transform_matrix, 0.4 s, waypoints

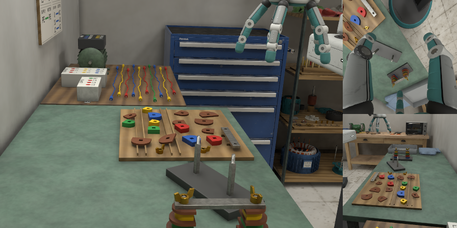R 365 252 327, 0 0 -100, 0 100 0, 158, tips 0 -90 147, 85 -28 147, 53 72 147, -53 72 147, -85 -28 147. Base. Camera 671 1071 451, -9 -95 -31, -100 9 4
matrix: -1.000 0.000 -0.001 0.365 0.000 1.000 -0.002 0.252 0.001 -0.002 -1.000 0.327; gripper: 0.158; thumb: 0.000 -0.090 0.147; index: 0.085 -0.028 0.147; middle: 0.053 0.072 0.147; ring: -0.053 0.072 0.147; little: -0.085 -0.028 0.147
base: 0.000 0.000 0.000

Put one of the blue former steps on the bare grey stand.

matrix: -1.000 -0.024 -0.003 0.403 -0.024 1.000 -0.001 0.187 0.003 -0.001 -1.000 0.303; gripper: 0.135; thumb: 0.000 -0.075 0.147; index: 0.071 -0.023 0.147; middle: 0.044 0.061 0.147; ring: -0.044 0.061 0.147; little: -0.071 -0.023 0.147
base: 0.000 0.000 0.001
